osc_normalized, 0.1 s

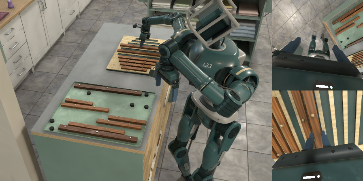R -23 -801 63, 15 -14 -98, -68 -73 0, 25. L 398 122 447, 0 0 -100, 0 -100 0, 110. Base. Camera 1015 972 1297, -38 -68 -63, -87 49 -1

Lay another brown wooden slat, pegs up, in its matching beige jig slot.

[0.000, -0.001, -0.006, 0.000, 0.000, 0.000, 1.00, 0.000, 0.000, 0.000, 0.000, 0.000, 0.000, -1.00, 0.000, 0.000, 0.000]
